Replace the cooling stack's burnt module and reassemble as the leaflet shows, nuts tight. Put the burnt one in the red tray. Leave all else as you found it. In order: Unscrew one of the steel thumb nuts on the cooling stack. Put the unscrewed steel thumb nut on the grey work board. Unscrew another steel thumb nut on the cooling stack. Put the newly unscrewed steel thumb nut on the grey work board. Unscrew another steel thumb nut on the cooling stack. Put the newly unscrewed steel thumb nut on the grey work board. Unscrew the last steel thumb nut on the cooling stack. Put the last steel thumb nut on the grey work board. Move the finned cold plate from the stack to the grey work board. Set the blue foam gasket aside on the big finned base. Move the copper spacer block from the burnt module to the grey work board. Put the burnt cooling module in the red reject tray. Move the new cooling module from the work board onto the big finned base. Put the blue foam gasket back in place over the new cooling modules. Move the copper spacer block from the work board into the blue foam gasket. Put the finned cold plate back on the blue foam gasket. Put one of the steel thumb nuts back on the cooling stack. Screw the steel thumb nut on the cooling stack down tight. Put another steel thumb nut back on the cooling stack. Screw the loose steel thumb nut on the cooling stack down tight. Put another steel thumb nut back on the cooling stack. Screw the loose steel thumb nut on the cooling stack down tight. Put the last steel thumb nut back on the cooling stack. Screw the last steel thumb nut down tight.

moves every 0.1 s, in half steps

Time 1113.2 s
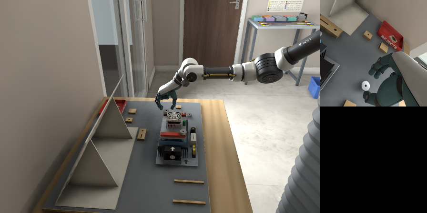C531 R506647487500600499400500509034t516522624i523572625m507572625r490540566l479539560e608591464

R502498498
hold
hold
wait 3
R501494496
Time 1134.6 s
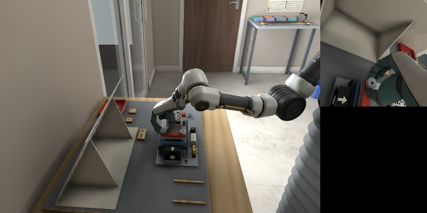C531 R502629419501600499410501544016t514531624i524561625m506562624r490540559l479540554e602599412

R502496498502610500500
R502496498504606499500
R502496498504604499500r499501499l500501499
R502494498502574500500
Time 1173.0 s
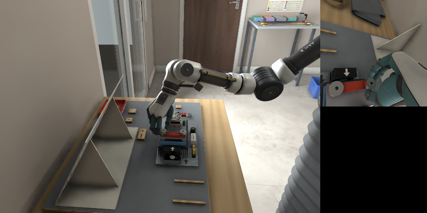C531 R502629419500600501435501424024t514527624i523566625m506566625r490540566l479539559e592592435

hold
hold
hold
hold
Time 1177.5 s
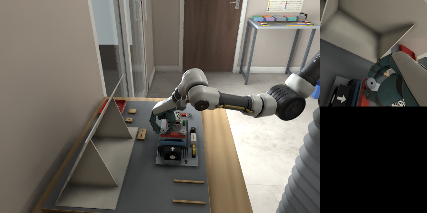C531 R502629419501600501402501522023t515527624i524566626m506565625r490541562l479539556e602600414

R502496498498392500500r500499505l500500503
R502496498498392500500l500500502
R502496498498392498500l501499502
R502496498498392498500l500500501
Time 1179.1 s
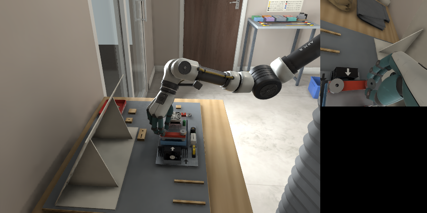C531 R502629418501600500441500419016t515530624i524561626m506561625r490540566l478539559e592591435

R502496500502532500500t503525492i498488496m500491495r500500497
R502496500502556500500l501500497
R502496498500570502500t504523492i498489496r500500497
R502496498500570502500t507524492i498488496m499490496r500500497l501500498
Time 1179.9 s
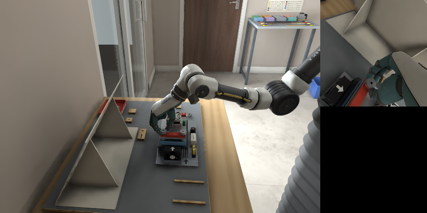C531 R502629419500600499400500497011t508533623i525559625m506560625r491540559l479539554e603601423

R501496496502572500500t517529487m499487494l500501498
R500494500502568500500i496486494l500501498
R500494500502552500500m499484493r499501499
R502498500500476500500
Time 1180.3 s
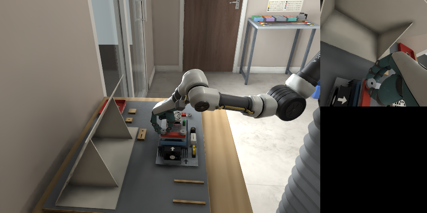C531 R502629418500600500406501535012t508533623i525559625m506562625r490541557l479541552e602600414

Rt518530487r499501499l500501499
hold
Ri496482493m500489495r500501499
hold
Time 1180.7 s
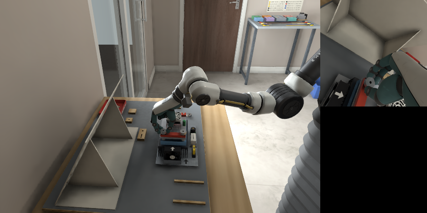C531 R502629419500600500401500517012t517532624i524562626m505557624r490542556l478542551e603601417

R501496496500500500500t508531486i496480492m500492495
hold
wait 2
R501496494t505519493i498488496m500495498
R500498490t501503499i500498499m500499499
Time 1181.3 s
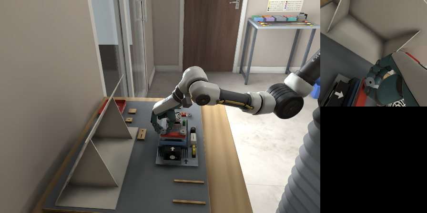C531 R502629419500600500401500517012t517532624i524562626m505557623r490542556l478542551e603601418

Rt500498500i500502500m500502500
R502498489t501497500i500504500m500504500
Rt501493500i500508500m500508500r500499501l500499501
Rt500490500i500509500m501512501r500497503
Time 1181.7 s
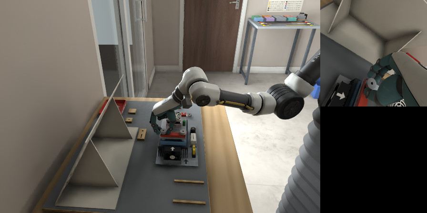C531 R502629418500600500401500517021t517528624i524566626m505562624r490542556l478541551e603601417

Rt499493500i499506500m501512501r500498506l501498505
Rt499497500i499502500m501507501l501499504
Rm501501501
Rt499501500r500500502l501499503
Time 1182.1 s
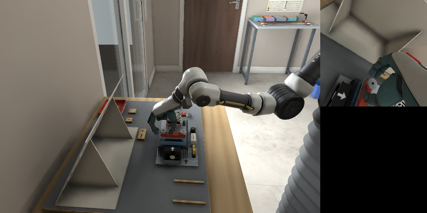C531 R502629418500600500401500517036t516521624i524572626m506573625r490540562l479540555e603601417

R502496500r500500502
Rr500500502l500499503
Rr500500502
Rr500500502
R502488498r500500502l500501501
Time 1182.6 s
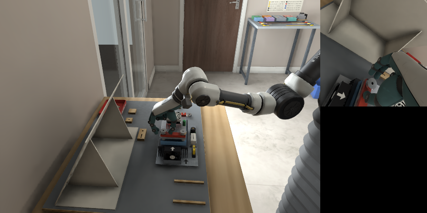C531 R502629418500600500401501517035t515522624i523572626m506572626r490540565l478538559e603601417

R502468498
R502448502
R504438511
R507444527
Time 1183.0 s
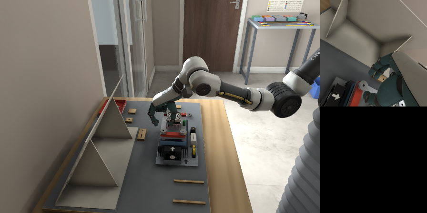C531 R502620420500600500401500517035t515522624i523572626m506571626r490540566l478539559e601599418

R511464553500498500500
R513482577500496500500
R517494595
R520498600500496500500
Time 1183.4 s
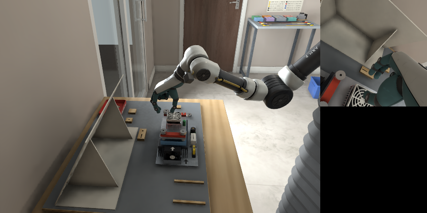C531 R504617437500600500401500515035t515522624i523572626m506571626r490540566l478539559e602599432

R523500604500496500500
R528500598500496500500
R538506596
R547510591500498500500
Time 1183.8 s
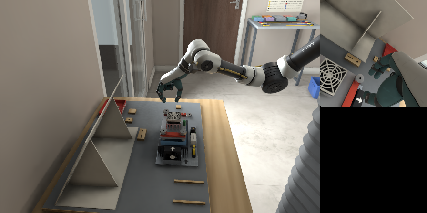C531 R511619458501600500401501512035t515522624i523572626m506571626r490540566l478539559e609597455

R556516587500498500500
R561520582
R565526581500498500500
R564536573
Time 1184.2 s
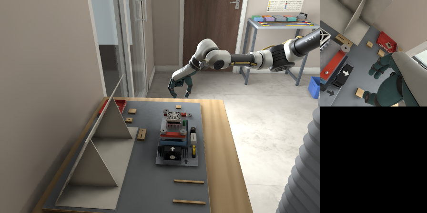C531 R523624476500600500401500511035t515522624i523572626m506571626r490540566l478539559e625586480

R557554558500498500500
R549572539
R537582521
R526580507
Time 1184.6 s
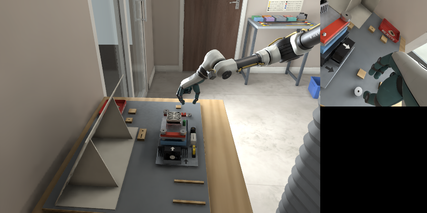C531 R532637483500600500401500510035t515522624i523572626m506571626r490540566l478539559e636580489

R516564501
R510542498
R506518499
hold
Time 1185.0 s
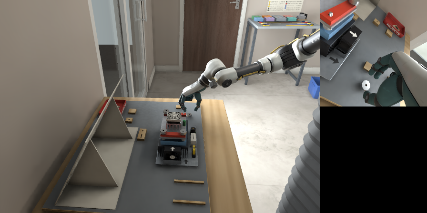C531 R534647484500600500401500510035t515522624i523572626m506571626r490540566l478539559e638586484

hold
R500498498500498500500
hold
hold
R498516498
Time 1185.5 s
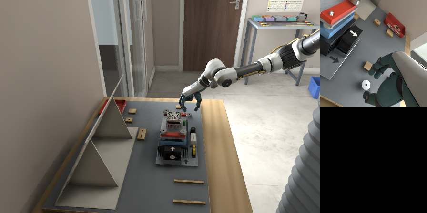C531 R534648484500600500400501509035t515522624i523572626m506571626r490540566l478539559e638586484

R496534501
R496538501500500502500
R496528501
R498514498
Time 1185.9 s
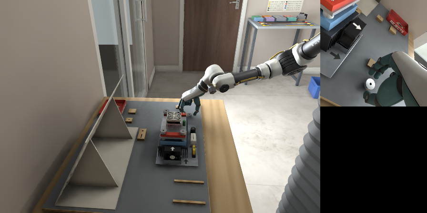C531 R533654484500600500400500509035t515522624i523572626m506571626r490540566l478539559e637591479

R500504498
hold
hold
Rt500505500i500493500m500493500
Rt500512500i500488500m500488500
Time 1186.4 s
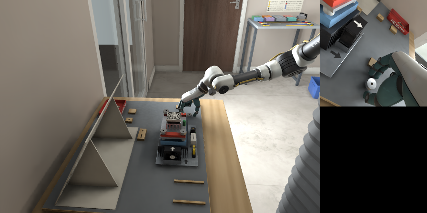C531 R533656484500600500400500509033t515523624i523571626m506570626r490540566l478539559e637592478

Rm500492500
Rt500504500m500494499
Ri500498499
Rt500506498i499495498m500495498r500500498l501500499
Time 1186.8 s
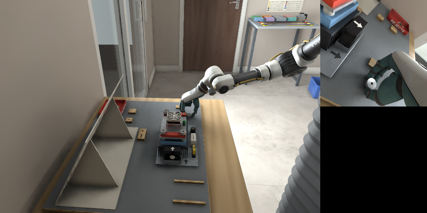C531 R533656484500600500400500509018t515529625i524562626m506562626r490540566l478539559e637592478

Rt501513496i499494498m500494497r500500497l501500497
Rt501515495i499493498m499494497
Ri499493498m499493498r500500497
Ri499492498r500500497l500500498
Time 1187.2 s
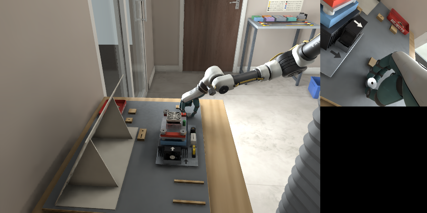C531 R533656484500600500400500509015t516531624i524561625m506561625r490540563l479539557e637592478

Rl500500498
Rt501512497m500492497r500500497l501501498
Rr500500497l501501498
hold
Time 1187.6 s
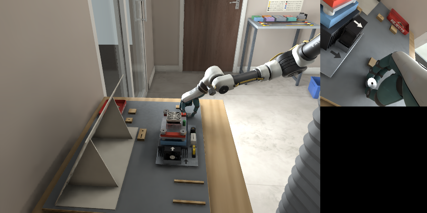C531 R533656484500600500400500509014t516531624i524560626m506561626r490540560l479540554e637592478

Rt501513496m500493497r500501497l500500498
R502494498
R502480498
R500464498t500513496r499501499l500501499
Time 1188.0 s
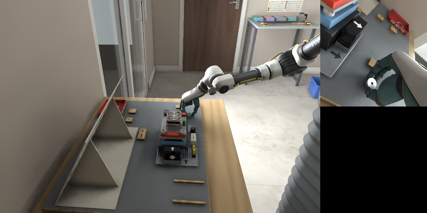C531 R533654484500600500400500509014t516531624i524560626m506560626r490541557l479540552e637591479

R491440496500496500500
R483420495500490498500
R474406493500484500500r500502499l500501499
R467400490500480500500
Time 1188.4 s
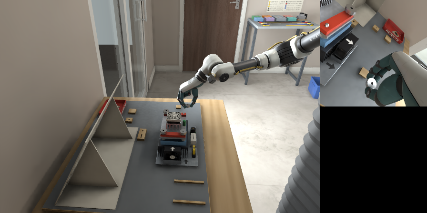C531 R530640484500600500400500503014t515531624i524560626m506561626r490542556l478542551e635582487

R467406478500474500500
R472414463500468500500
R479434445500466500500
R485456436500464500500
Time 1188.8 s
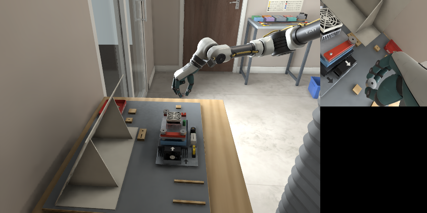C531 R524623477500600500402500482014t515531624i524560626m506561626r490543556l478542551e628574491

R493476426500462498500
R497486423500462500500
R498490421500464500500
R499494423500464500500
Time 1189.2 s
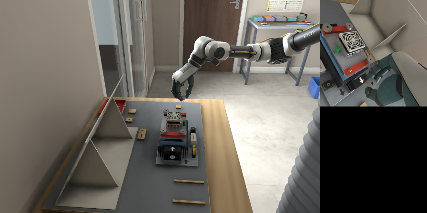C531 R523620462500600500410500456014t515531624i524560626m506561626r490543556l478542551e623581484

R500504431500466500500
R501516445500468500500
R502526467500474498500
R500530488500482500500
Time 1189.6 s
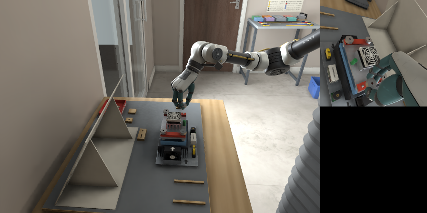C531 R523623450500600501422500437014t515531624i524560626m506561626r490543556l478542551e618588475

R501520496
R502506498498498500500
hold
R502496500500500500500
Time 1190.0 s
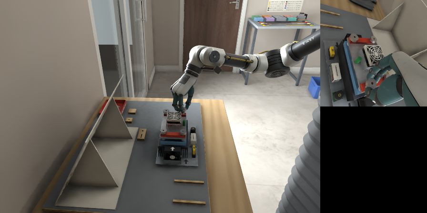C531 R523626450500600500425500434014t515531624i524560626m506561626r490543556l478542551e618589474

hold
R502502500
R500508500
hold
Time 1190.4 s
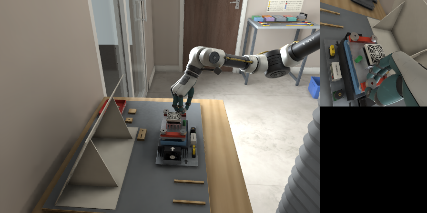C531 R523627450500600500425500434014t515531624i524560626m506561626r490543556l478542551e618590473

hold
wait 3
R502498498
R502502498
R502504500
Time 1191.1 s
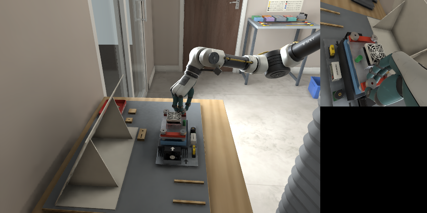C531 R523628450500600500425500434014t515531624i524560626m506561626r490543556l478542551e618590473

R502504500
R502502498
Rt499513496i498492497m501494497
hold
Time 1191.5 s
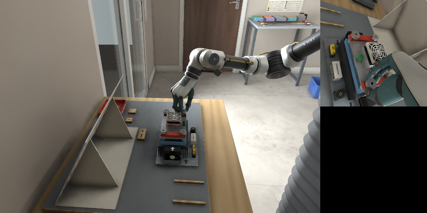C531 R523629450500600500425500434014t515530624i524560625m506560625r490543556l478542551e619590473

hold
R502500498502538500500
R502500498502578500500
R502500498500598500500i498493498m500495498
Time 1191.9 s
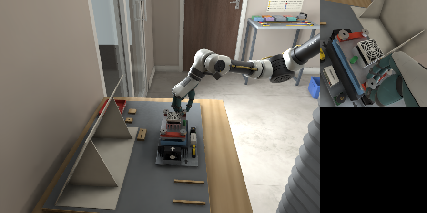C531 R523629450500600500407500463015t514530624i524559625m507561625r490543556l478542551e622594470

R500500500500606500500
R500500500502610500500t502514496
R500500500502608500500
R500500500502608500500
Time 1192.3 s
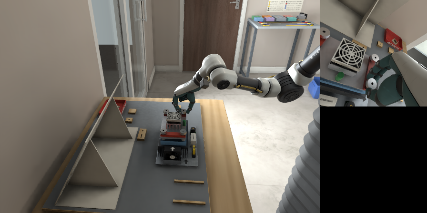C531 R523629451500600499408500538015t514530624i524560625m507561625r490543556l478542551e622605451

R500500500502608500500
R502498498502608500500
R502496498502608500500t503514496m499494498
R502496498502608500500
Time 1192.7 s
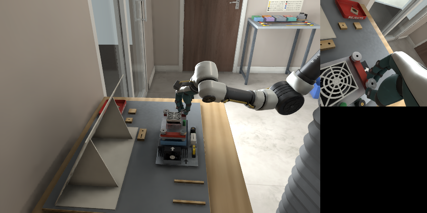C531 R523629451499600499461500592015t514530624i524559625m507561625r490543556l478542551e612605431

R502494498502606498500
R502494498502574498500
R502494498502532500500
hold
